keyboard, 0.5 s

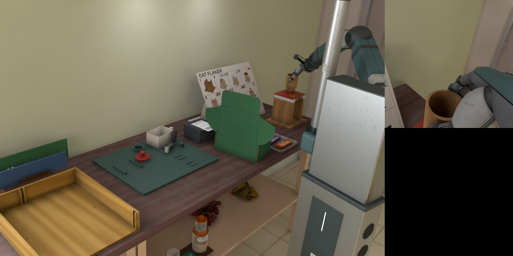R 568 556 2003, -44 84 33, 42 -13 90, 53, tips 20 13 124, 22 82 125, 4 81 124. Base. Camera 1613, 2 40 92, 100 -5 0

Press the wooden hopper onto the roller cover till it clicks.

> d1 f6 s1 x15 thumb -2 0 0
